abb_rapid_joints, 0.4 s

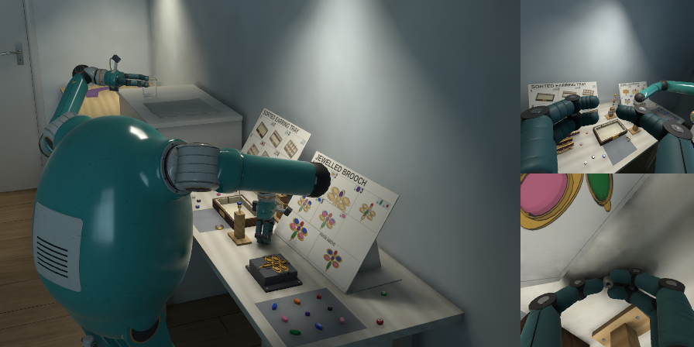R joints 74 44 -78 94 -105 76 48, 455 -126 -1, 1 0 -100, -95 -31 -1, 5, tips 0 -13 129, 12 12 130, -12 7 130. L joints 34 61 30 80 -56 88 -131, 470 410 436, 47 -88 -8, -88 -47 11, 21, tips 0 20 129, 12 -18 130, -12 -18 130. Torso joints 484. Base. Camera -928 -1116 846, 76 56 -34, 60 -80 2
T_ROB_R: MoveAbsJ [73.5,44.1,-78.1,93.6,-104.8,75.8,47.5], vmax, fine, tool0;
T_ROB_R: g_MoveTo 5.5;
T_ROB_R: Set_thumb [0.0,-13.2,129.0];
T_ROB_R: Set_index [11.5,11.6,129.9];
T_ROB_R: Set_middle [-11.5,7.3,129.9];
T_ROB_L: MoveAbsJ [34.5,60.8,29.6,79.6,-56.3,87.8,-130.8], vmax, fine, tool0;
T_ROB_L: g_MoveTo 20.7;
T_ROB_L: Set_thumb [0.0,19.7,129.3];
T_ROB_L: Set_index [11.5,-18.1,130.4];
T_ROB_L: Set_middle [-11.5,-18.1,130.4];
Set_torso [483.7];
Set_base [0.0,0.0,0.0];

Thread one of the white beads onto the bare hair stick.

T_ROB_R: MoveAbsJ [73.4,44.1,-78.2,93.5,-105.0,75.6,47.5], vmax, fine, tool0;
T_ROB_R: g_MoveTo 3.7;
T_ROB_R: Set_thumb [0.0,-11.6,128.5];
T_ROB_R: Set_index [11.5,10.6,130.1];
T_ROB_R: Set_middle [-11.5,8.2,129.9];
T_ROB_L: MoveAbsJ [34.5,60.9,29.6,79.6,-56.2,87.8,-130.7], vmax, fine, tool0;
T_ROB_L: g_MoveTo 20.6;
T_ROB_L: Set_thumb [0.0,19.9,129.4];
T_ROB_L: Set_index [11.5,-18.3,130.6];
T_ROB_L: Set_middle [-11.5,-18.3,130.6];
Set_base [-0.1,0.0,0.0];
